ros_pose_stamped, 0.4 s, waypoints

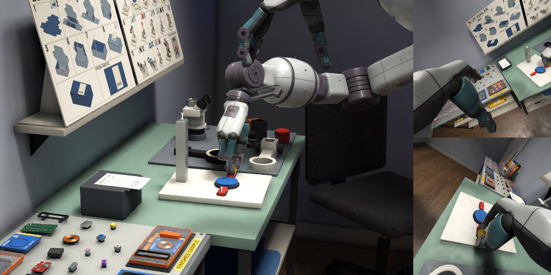R 740 6 48, -2 0 -100, 26 97 -1, 8, tips 21 39 153, 24 78 155, 9 55 79. L 566 445 426, 0 0 -100, -100 0 0, 119, tips 22 14 152, 30 -130 154, 6 -130 154. Base. Camera 436 1715 662, 21 -93 -30, -98 -22 1
right_pose: {position: {x: 0.7397, y: 0.0065, z: 0.0479}, orientation: {x: -0.129, y: -0.992, z: 0.003, w: 0.009}}
right_gripper: {position: 0.0076}
right_thumb: {thumb_x: 0.0206, thumb_y: 0.0386, thumb_z: 0.1531}
right_index: {index_x: 0.0241, index_y: 0.0781, index_z: 0.1547}
right_middle: {middle_x: 0.0087, middle_y: 0.0551, middle_z: 0.0794}
left_pose: {position: {x: 0.5664, y: 0.4447, z: 0.4262}, orientation: {x: 0.707, y: -0.708, z: 0.002, w: 0.000}}
left_gripper: {position: 0.1190}
left_thumb: {thumb_x: 0.0215, thumb_y: 0.0136, thumb_z: 0.1519}
left_index: {index_x: 0.0299, index_y: -0.1296, index_z: 0.1536}
left_middle: {middle_x: 0.0058, middle_y: -0.1301, middle_z: 0.1545}
base: {forward: 0.0000, left: 0.0000, turn_left: 0.000}

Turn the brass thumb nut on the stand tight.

right_pose: {position: {x: 0.7397, y: 0.0072, z: 0.0477}, orientation: {x: -0.339, y: -0.941, z: 0.001, w: 0.005}}
right_gripper: {position: 0.0000}
right_thumb: {thumb_x: 0.0237, thumb_y: 0.0446, thumb_z: 0.1512}
right_index: {index_x: 0.0241, index_y: 0.0720, index_z: 0.1527}
right_middle: {middle_x: 0.0087, middle_y: 0.0561, middle_z: 0.0784}
left_pose: {position: {x: 0.5669, y: 0.4446, z: 0.4262}, orientation: {x: 0.707, y: -0.708, z: 0.001, w: 0.000}}
base: {forward: 0.0001, left: 0.0000, turn_left: 0.000}
